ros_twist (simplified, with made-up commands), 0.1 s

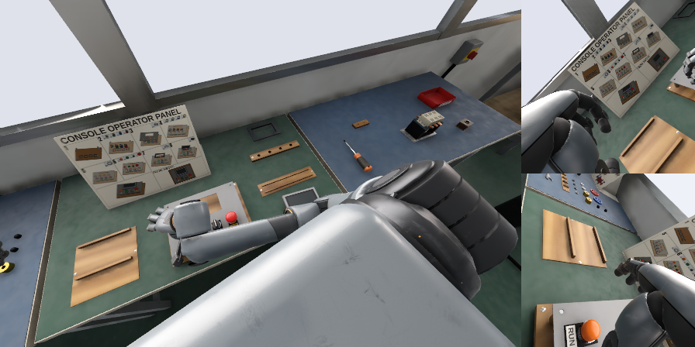R 382 90 115, 1 0 -100, 77 64 0, 96, tips 17 -37 107, 32 129 106, 6 131 107, -20 130 104. L 420 393 291, 0 0 -100, -91 42 0, 19, tips 18 -21 108, 26 -70 109, 6 -44 75, -13 -40 67. Base. Head -33 57. Camera 109 -37 715, 45 -29 -84, -54 -84 0

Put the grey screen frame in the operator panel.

right_twist: {linear: {x: 0.038, y: -0.057, z: 0.043}, angular: {x: 0.00, y: 0.00, z: -0.13}}
right_gripper: {position: 0.096}
right_thumb: {thumb_x: 0.000, thumb_y: 0.033, thumb_z: 0.022}
right_index: {index_x: -0.005, index_y: -0.051, index_z: 0.038}
right_middle: {middle_x: 0.000, middle_y: -0.051, middle_z: 0.039}
right_ring: {ring_x: 0.005, ring_y: -0.051, ring_z: 0.041}
left_twist: {linear: {x: 0.000, y: 0.000, z: 0.000}, angular: {x: 0.00, y: 0.00, z: 0.00}}
left_gripper: {position: 0.019}
left_thumb: {thumb_x: 0.000, thumb_y: 0.000, thumb_z: 0.000}
left_index: {index_x: 0.000, index_y: 0.000, index_z: 0.000}
left_middle: {middle_x: 0.000, middle_y: 0.000, middle_z: 0.000}
left_ring: {ring_x: 0.000, ring_y: 0.000, ring_z: 0.000}
cmd_vel: {linear: {x: 0.000, y: 0.000}, angular: {z: 0.00}}
head: {pan: 0.00, tilt: 0.00}
